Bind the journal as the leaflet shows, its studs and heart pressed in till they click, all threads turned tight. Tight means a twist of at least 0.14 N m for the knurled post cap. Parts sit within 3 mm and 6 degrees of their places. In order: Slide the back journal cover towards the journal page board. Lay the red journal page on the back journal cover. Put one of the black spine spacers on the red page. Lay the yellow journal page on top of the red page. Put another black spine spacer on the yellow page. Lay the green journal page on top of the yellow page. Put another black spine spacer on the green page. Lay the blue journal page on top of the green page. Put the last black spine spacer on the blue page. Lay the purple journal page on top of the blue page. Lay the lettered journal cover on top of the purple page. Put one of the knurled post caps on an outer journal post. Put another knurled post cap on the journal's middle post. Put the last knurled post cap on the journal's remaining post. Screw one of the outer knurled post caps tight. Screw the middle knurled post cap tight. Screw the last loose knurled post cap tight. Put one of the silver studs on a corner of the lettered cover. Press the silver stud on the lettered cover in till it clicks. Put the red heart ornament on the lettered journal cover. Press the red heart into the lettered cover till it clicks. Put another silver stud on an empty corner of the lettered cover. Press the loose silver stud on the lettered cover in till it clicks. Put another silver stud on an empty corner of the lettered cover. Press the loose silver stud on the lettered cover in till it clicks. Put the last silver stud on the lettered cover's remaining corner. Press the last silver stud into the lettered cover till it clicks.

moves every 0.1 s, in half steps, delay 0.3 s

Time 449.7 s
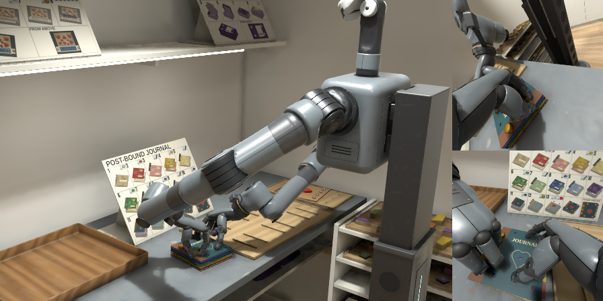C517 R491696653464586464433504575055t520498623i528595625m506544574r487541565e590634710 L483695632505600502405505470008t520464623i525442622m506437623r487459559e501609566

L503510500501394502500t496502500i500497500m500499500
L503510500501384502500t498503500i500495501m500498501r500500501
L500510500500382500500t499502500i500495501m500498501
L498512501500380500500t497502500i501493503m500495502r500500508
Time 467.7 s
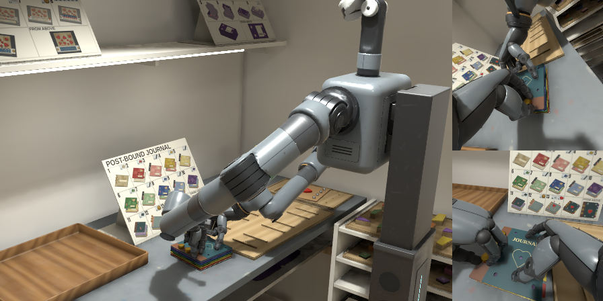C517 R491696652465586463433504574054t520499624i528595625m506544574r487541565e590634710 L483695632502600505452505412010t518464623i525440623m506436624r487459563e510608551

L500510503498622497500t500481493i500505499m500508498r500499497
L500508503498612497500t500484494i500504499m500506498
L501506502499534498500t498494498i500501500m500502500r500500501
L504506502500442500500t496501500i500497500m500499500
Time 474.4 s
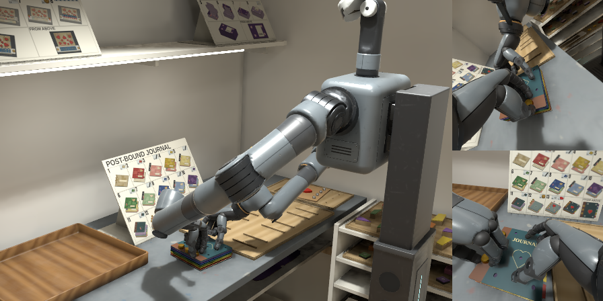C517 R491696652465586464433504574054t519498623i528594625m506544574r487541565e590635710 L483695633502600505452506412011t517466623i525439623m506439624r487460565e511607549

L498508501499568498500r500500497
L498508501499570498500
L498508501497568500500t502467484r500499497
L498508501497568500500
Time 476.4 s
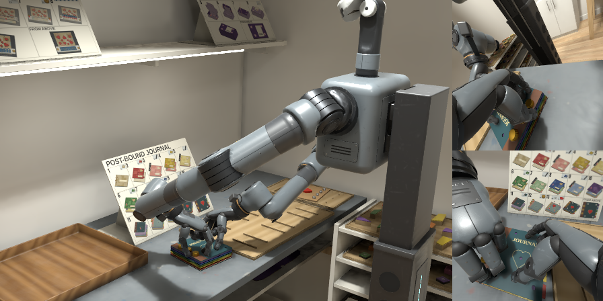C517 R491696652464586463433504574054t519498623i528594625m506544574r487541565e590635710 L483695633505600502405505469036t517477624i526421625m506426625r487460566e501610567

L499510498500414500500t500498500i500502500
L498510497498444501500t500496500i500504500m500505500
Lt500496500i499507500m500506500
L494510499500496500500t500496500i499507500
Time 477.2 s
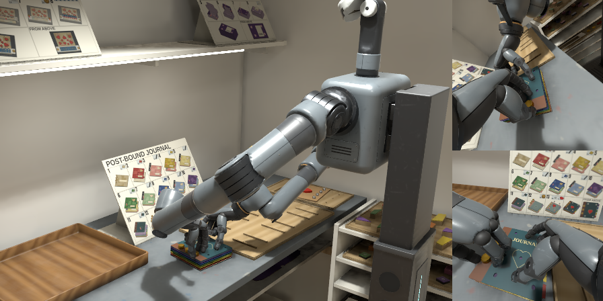C517 R491696652465586463433504574054t520498624i528594625m506544574r487541565e590635710 L484694633503600505452506413024t517472624i526430626m506433625r487460566e511607549

L496512495i499509499m500506500
L496512495i499509499m500506500
Li499510499m500503500
Li499509499m500501499
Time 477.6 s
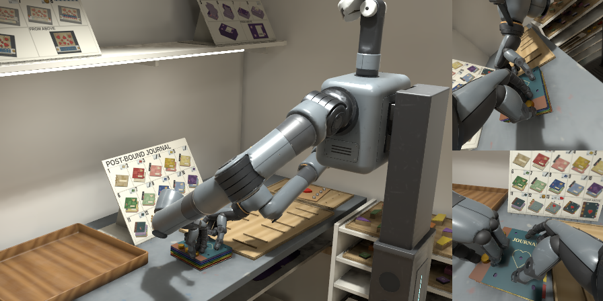C517 R491696652464586463433504574054t520498624i528594625m506544574r487541565e590635710 L484694634504600506452507412018t517473624i525436626m506441625r487460566e511607549

Lt500497499i500504499m500502499
Lt501484496i499507497m500508497r500500499
Lt503471490i499514494m500514493r500500497
Lt504462483i498520490m500519489
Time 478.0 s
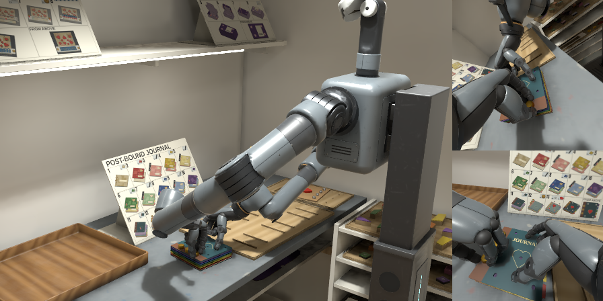C517 R491696652464586463433504574054t520498624i528594625m506544574r487541565e590635710 L484694634503600506452507413014t517473624i524443626m506442625r487460566e511607549

L496512495498504501500r500500497
L495512496498526501500t503464483i498520490m500520489r500500497
L492510496498552501500i498519491
L492510496498566501500r500500497
L492510499497568500500
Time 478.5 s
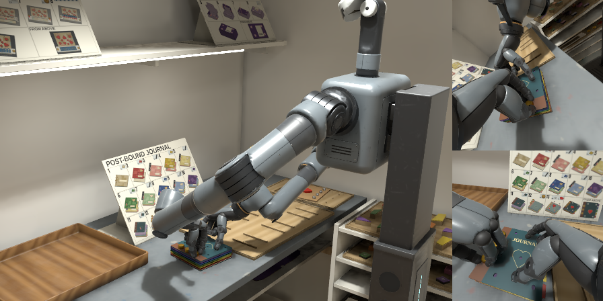C517 R491696652464586463433504574054t520498624i528594625m506544574r487541565e590635710 L484694633503600506451506413009t518469623i524445624m506443624r487460563e511607549

L492510499497568500500r500499497
L492510499500568500500
L492510499500568500500
L493510500498566501500t499472489i499516493m500516492r500499499
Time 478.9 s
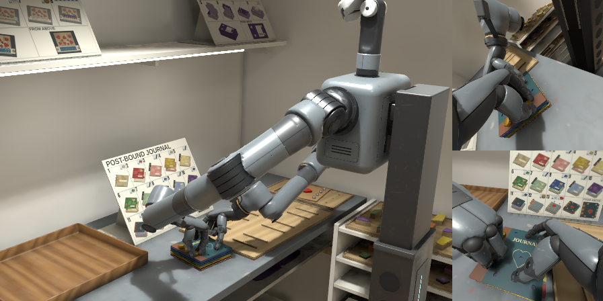C517 R491696652465586463433504574054t520499624i528595625m506544574r487541565e590635710 L483695633505600503416506445008t520468623i524445624m506443624r487460560e503610562

L493510498498546501500t498489497i499507498m500506498r500499500
Lt498500500i500501500m500499500r500500501
L495510496t497501500i500500499m500497500r500501501
Lt497502499i500500499m500497499
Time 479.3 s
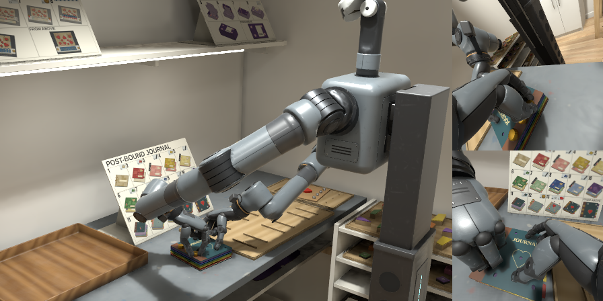C517 R491696652464586463433504574054t520499624i528595625m506544574r487541565e590635709 L483695633506600501401506489008t524468623i524443625m506445624r487458558e499609572

Lt498502500i500499500m500497500
Lt498504500i500495500m500493500r500500501
Lt497510500i501486500m500487500r500501504
Lt497507501i501484500m500486500r500501506
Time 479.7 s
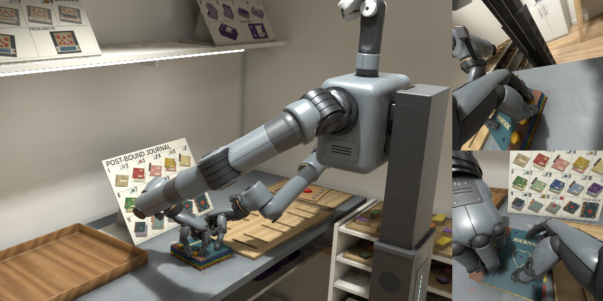C517 R491696652464586463433504574054t520498624i528594625m506544574r487541565e590635710 L483695633506600501400506492013t522471623i525442624m506441624r487459559e499609573

Lt497503500i501484500m500488500r500501506
L499506498500498500500t498497500r500500504
L502504499500468500500
L502502499498434501500i500498501m500499501
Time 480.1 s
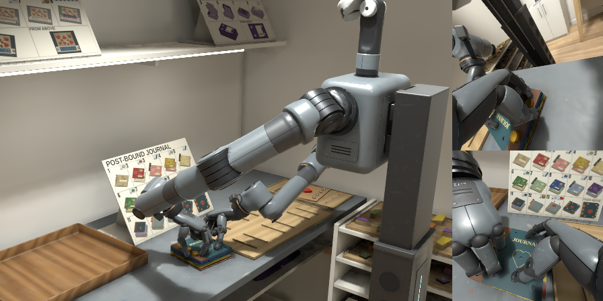C517 R491696652464586464433504574054t520498623i528594625m506544574r487541565e590635710 L482695633505600501400505492029t519478623i525434624m506431624r487460562e499609573

L499500496498416501500i500501501m500501501r500500501
L498502497500412500500i500505500m500503501
L499506498500412500500i499506500m500503501
L500510500501416502500i500501500m500500501
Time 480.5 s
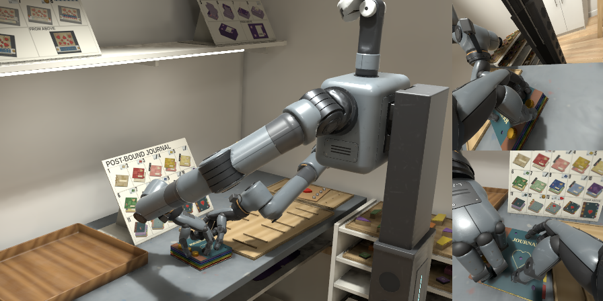C517 R491696652464586464433504574054t520498623i528594625m506544574r487541565e590635710 L483695633505600501408505461035t517476623i526424624m506425624r487460566e503609563

L499510498501444502500t499497500i500504500m500504500
Li500504500m500504500
Lt500497500
L494510499497500500500t500497500i500504500m500504500
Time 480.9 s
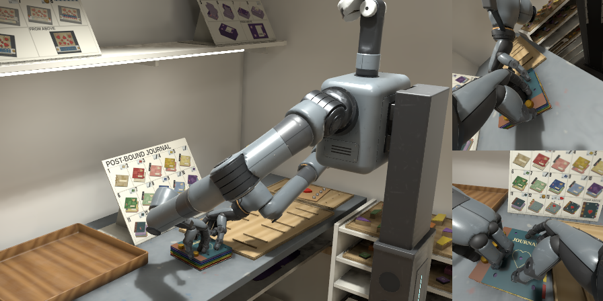C517 R491696652464586464433504574054t520498624i528594625m506544574r487541565e590635710 L484695633503600505448506415031t517475623i526429624m506427624r487460567e510607549

Lt500497500i500504500m500504500
L496510498498500501500t500497500i500505500m500504500
Lt500502500m500504500
Li499506500m500504500
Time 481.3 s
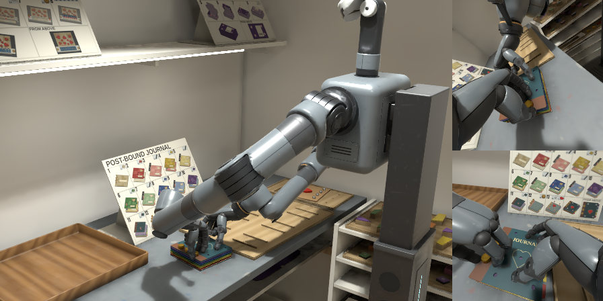C517 R491696652464586463433504574054t520498624i528594625m506544574r487541565e590635710 L483694633503600505452506413024t517472623i526431625m506432624r487460567e510607549

Li499506500m500504501
L496510495i499507499m500504500
Li499508499m500505500
Li499509499m500506500
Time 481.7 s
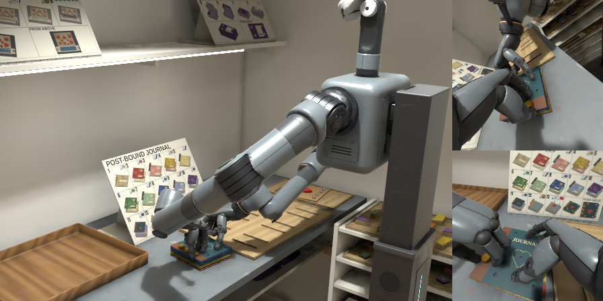C517 R491696652464586463433504574054t520498624i528595625m506544574r487541565e590635710 L484694634503600505452506412022t517474624i525433625m506437624r487460567e511607549

Lm500502500
Li499508499m500499500
Li499506500
Li499506500
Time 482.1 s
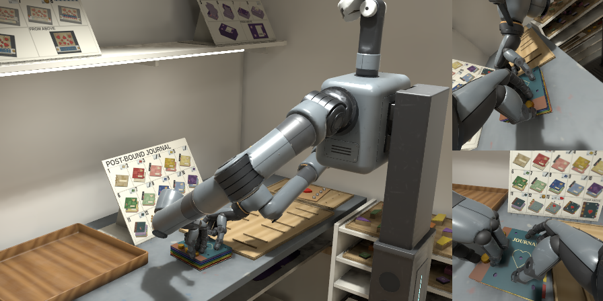C517 R491696652464586463433504574054t520498624i528594625m506544574r487541565e590635710 L484694634503600505452506412018t517474624i525437625m506441625r487460567e511607549

Lt500498500i500504499m500501499
Lt501486497i499508496m500507497r500500499
Lt503472491i499515493m500513494r500500497
L496512495498504501500t505463484i498520490m500518491
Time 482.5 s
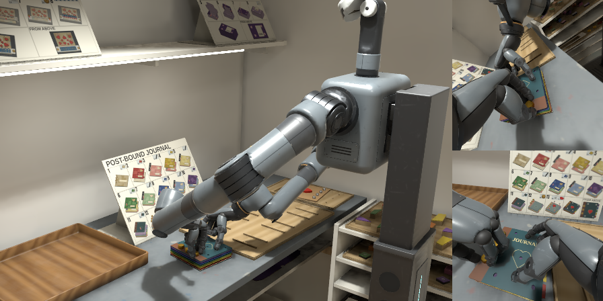C517 R491696652464586463433504574054t520498624i528594625m506544574r487541565e590635710 L484694634503600505452506412016t517474624i524443626m506440625r487460567e511607549

L495512496498526501500t504465484r500500497
L493510498498552501500t503465484i498520491m500519490r500500497
L492510499500566500500r500500497
L492510499500568500500t501467485r500500497
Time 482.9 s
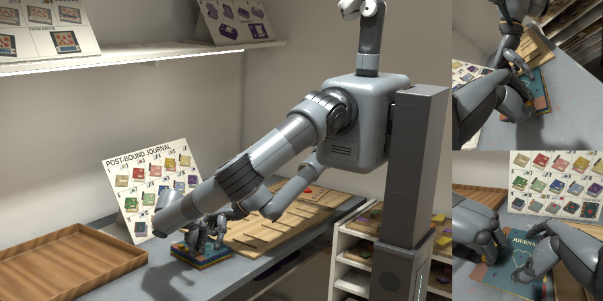C517 R491696652464586463433504574054t520498624i528594625m506544574r487541565e590635710 L484694633503600505452506413010t518469623i524445624m506442624r487460564e511607549

L492510499498568501500
L492510499498570501500t496468485r500499497
L492510499498570501500
L490508503500566500500
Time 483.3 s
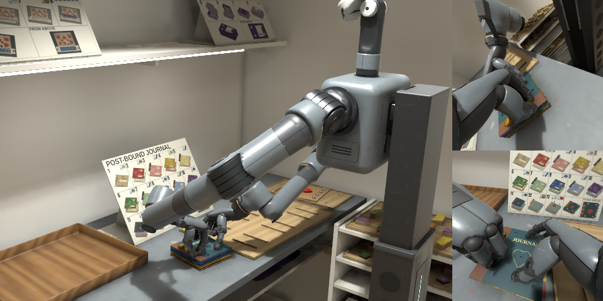C517 R491696652464586463433504574054t520499624i528595625m506544574r487541565e590635710 L483694633505600504420506440007t523467623i524445624m506444624r487460561e505609559

L489508506500544500500t495469485i499514493m500517491r500499498
Lt494470485i499511495
L494508505500506500500
Lt493470485i499509495m500518491r500499499
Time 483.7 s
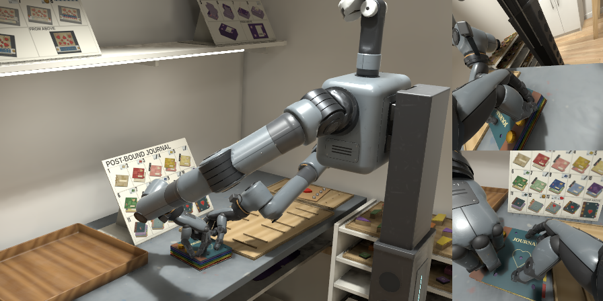C517 R491696652465586464433504574054t520499624i528595625m506544574r487541565e590635710 L483695632506600501401506485002t523465622i524451623m506443624r487459558e500609570

Lt495476490i499508496m500515493r500499500
Lt497490497i500503499m500506498
Lt500501500i500499500m500499500r500501500
Li500499500r500501500
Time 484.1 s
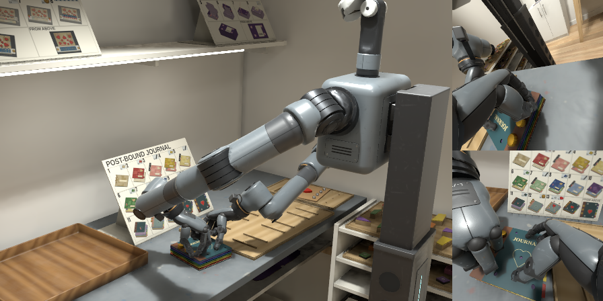C517 R491696652465586464433504575053t520499624i528595625m506544574r487541565e590635710 L483695632505600500400505492001t523465622i524452622m506443623r486458556e499609572

Lt500502500i500499500m500498500
Lt500503500i500498500m500498500
Lt499506500i501493500m500495500r500500501
Lt495513501i502482501m500487501r500501505
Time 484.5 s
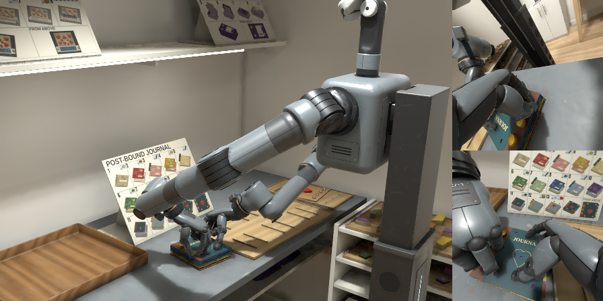C517 R491696652465586464433504574053t520499624i528595625m506544574r487541565e590635710 L483695632505600500400505493004t524466622i524450623m506441623r487458556e499609572

Lt494509501i502480501m500486501r500502506
Lt495505501i502476502m500486502r500502506
Li502481501m500490502r500500505
R501516502 L499506498t498499500i501486501m500493502r500500504
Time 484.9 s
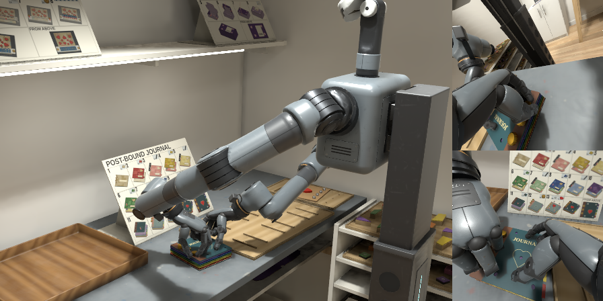C517 R491696652464586464433504574054t520499624i528595625m506544574r487541565e590635710 L482695633505600500400505493021t522475623i525441622m506434623r487459559e499609573

L500506497500496500500t499498500i501494501m500496502
L500504497498468501500i499506501m500502501r500500502
L502500499498434501500i499512500m500503501
L500502497500416500500i499511500
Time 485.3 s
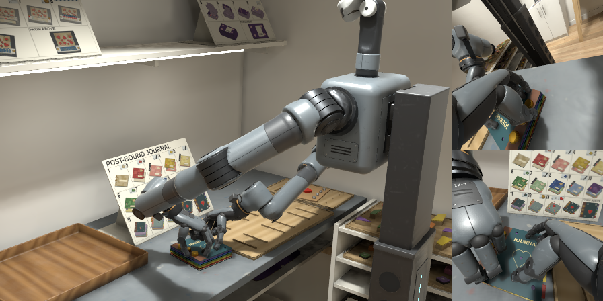C517 R491696652464586464433504575054t520499624i528595625m506544574r487541565e590635710 L482695633505600501400505493038t517477623i527419624m506426623r487460566e499609573

L499502498500412500500i500505500m500503500e541502421
L499506498498412501500t500498500i500499500m500501500
L499508498500414500500t500491498i500502499m500504499r500500498
L499508498501444502500t501480494i499507498m500509497r500500497
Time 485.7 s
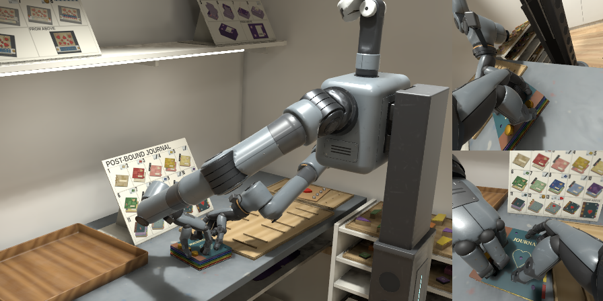C517 R491696652464586464433504575054t520499624i528595625m506544574r487541565e590635710 L483695633505600503416505447030t517475623i526430624m506429624r487460567e505609559

Lt503470488i499514496m500514495r500500497
L496506501500496500500t504470487i499516496m500514495r500500497
L498506504500504500500t504471487m500514495r500500497
L501504504500526500500i499508498r500500497
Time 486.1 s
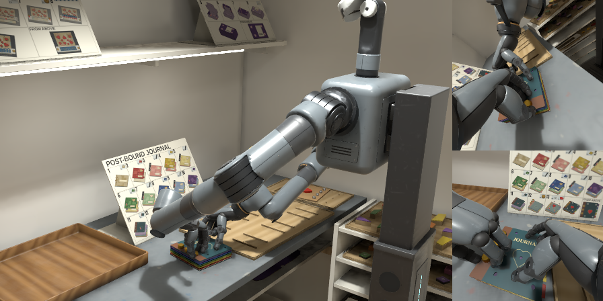C517 R491696652464586464433504574053t520499624i528595625m506544574r487541565e590635710 L483695633503600505451505413016t517467621i525433623m506435622r487460565e511608549

L498504504502552499500t504470486i499509497m500516494r500500497
L496504505500564497500i499509497m500517494r500500497
L496504505500568497500t502470486i499509497
L498504507500568497500t500470485r500499498
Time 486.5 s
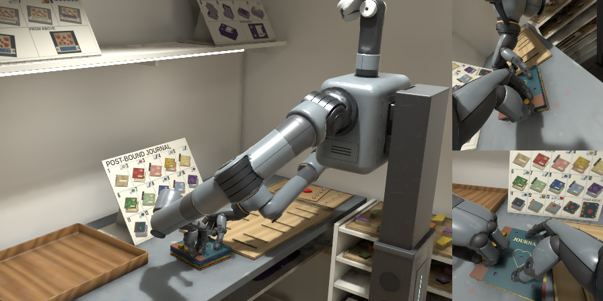C517 R491696652465586464433504574053t520499624i528595625m506544574r487541565e590635710 L483695632502600504441505419008t519463621i525443621m506436622r487460561e509609553

L499504506500570497500
L499504506499570498500
L498504507502566499500t499471485r500499499
L499504508502544499500
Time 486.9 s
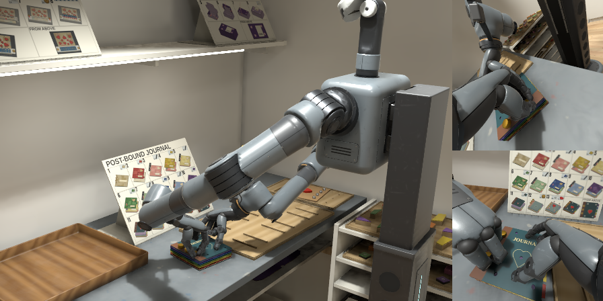C517 R491696652465586464433504575054t520499624i528595625m506544574r487541565e590635710 L483695632505600502410505456004t523462622i524445621m506437623r487459558e502610565

hold
hold
Lt499474486r500499499
Lt498482491i500500501m500510496r500500501
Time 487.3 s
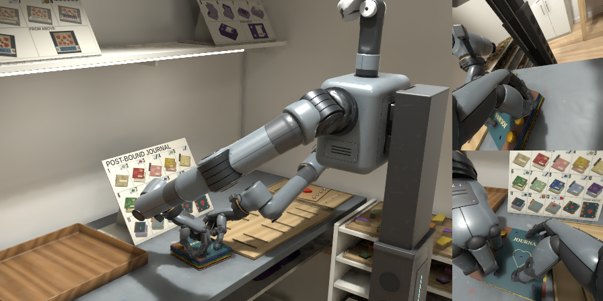C517 R491696652465586464433504574054t520499624i528595625m506544574r487541565e590635710 L482695632505600500401505491000t525460621i524448620m506438623r487458557e499610572

Lt495499499i501491503m500501500r500501505
Lt493514502i501484504m500493502r500502508
Lt492517502i501484503m500491502r500500507
Lt491517502i501486502m500491502r500501505
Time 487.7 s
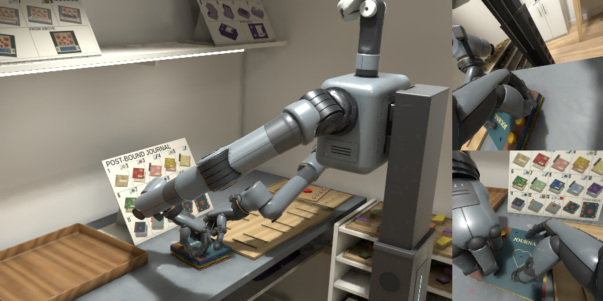C517 R491696652465586464433504574054t520499624i528595625m506544574r487541565e590635710 L482695632505600500400505492002t526460621i524446622m506439622r487458558e499610572

Lt494510501i501489502m500493502
Lt498502500i501491501m500494501
L499506498t500498500m500495501r500500501
R501512502 L499502498t501497500m500496501
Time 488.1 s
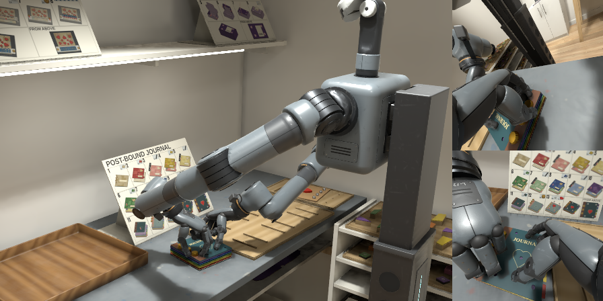C517 R491696652464586464433504574054t520499624i528595625m506544574r487541565e590635710 L482695633505600500400505492031t516478624i526431624m506431624r487460566e499610573

R501506502e495494504 L499498498
R501494502 L500484500i500501500m500499501
R501478502 L500470500i500505500m500501501
R501464502t498499500m500500501r500500501 L500460500m500503500
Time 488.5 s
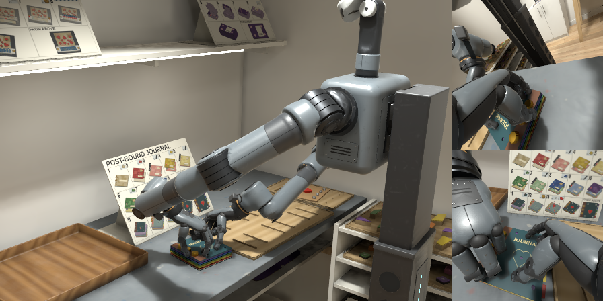C517 R491696652465586464434504575054t520499624i528595625m506544574r487541565e590634710 L482695633505600500400505493034t516476624i526425625m506427625r487460567e499610572

R501460502t500499500 L501460502i500504500m500503499
R500468500 L500468500
R500478500i500501500 L498480501
L498490501
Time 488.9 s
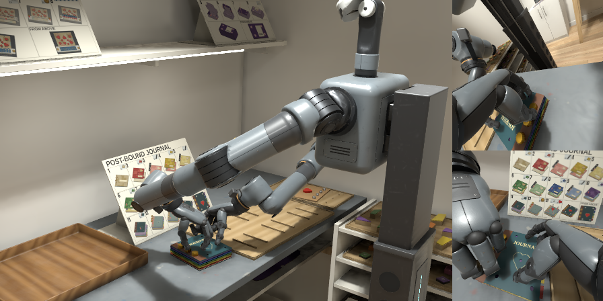C517 R491690653465587464433504575053t517499624i528594625m506544574r487541566e589633712 L482687633505600500400505493030t516476624i526429625m506429625r487460567e498606569

hold
R500500500
hold
hold
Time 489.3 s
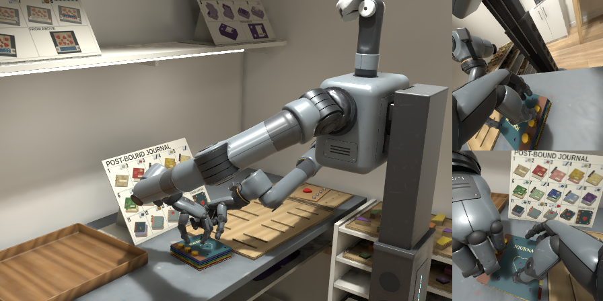C517 R491687653465587464433504574054t517498624i528595625m506544575r487541566e589633713 L482684633505600500400505493030t516476624i526430625m506430624r487460567e498605569

Rt500499500i500501500
Rt500496500i500505500
Rt500492499i501508499
Rt500490498i501508498
hold
Ri500503499
hold
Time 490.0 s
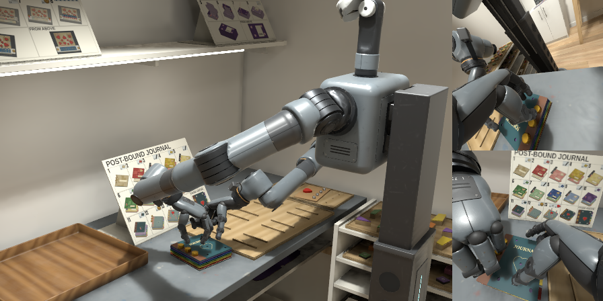C517 R491687653465587464433504574065t517491623i529602624m506544575r487541566e589633713 L482684633505600500400505493030t516476624i526430625m506430624r487460567e498605569

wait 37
R501500502 L501500502 B498501501
B488501506
B472500514
B461499525
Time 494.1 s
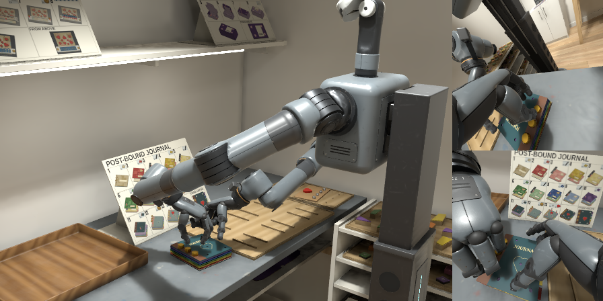C517 R491687653465587464433504574071t517487622i529605623m506544575r487541566e590633713 L482684633505600500400505493030t516476624i526430625m506430624r487460567e498605569

L510494487 B459499531
B467499526
L498500501 B483499518
L490506513
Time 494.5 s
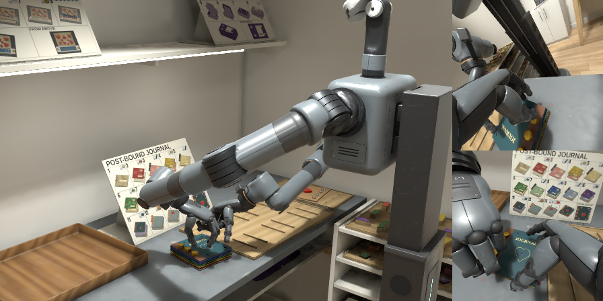C517 R498688647466587463432505574071t517487622i529605623m506544575r487541566e597633707 L490685627506600500401506492029t516476624i526430625m506430624r487460567e507605562

hold
hold
hold
hold
